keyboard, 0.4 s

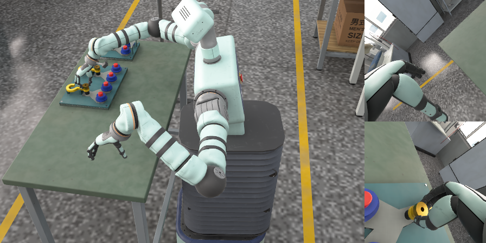R -480 1154 1576, 1 100 1, -91 1 -40, 21, tips 11 23 104, 18 57 105, 3 55 104. L -251 934 902, 0 100 0, 100 0 -5, 81, tips 13 10 103, 18 -89 104, 3 -89 105. Base. Camera 2022, -1 66 75, 100 2 0

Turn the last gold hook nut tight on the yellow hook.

R> a1 s1 e50 x15
